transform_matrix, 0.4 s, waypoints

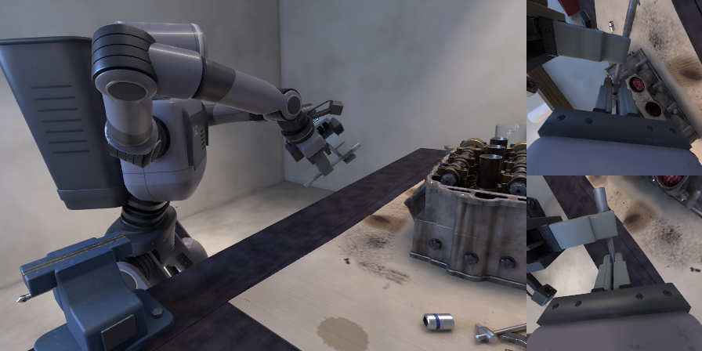R 483 -244 157, 50 42 -76, 30 -90 -30, 7. L 536 -236 185, 36 -86 -37, 46 50 -73, 13. Camera 329 -961 358, 1 96 -28, 100 -2 -5
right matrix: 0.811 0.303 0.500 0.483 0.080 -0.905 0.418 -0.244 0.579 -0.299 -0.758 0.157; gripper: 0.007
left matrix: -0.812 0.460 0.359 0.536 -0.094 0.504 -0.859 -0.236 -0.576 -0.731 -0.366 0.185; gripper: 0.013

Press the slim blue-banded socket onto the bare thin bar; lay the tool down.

right matrix: 0.817 0.307 0.489 0.481 0.091 -0.905 0.416 -0.244 0.570 -0.295 -0.767 0.155; gripper: 0.000
left matrix: -0.814 0.457 0.359 0.536 -0.096 0.503 -0.859 -0.236 -0.573 -0.733 -0.366 0.185; gripper: 0.030
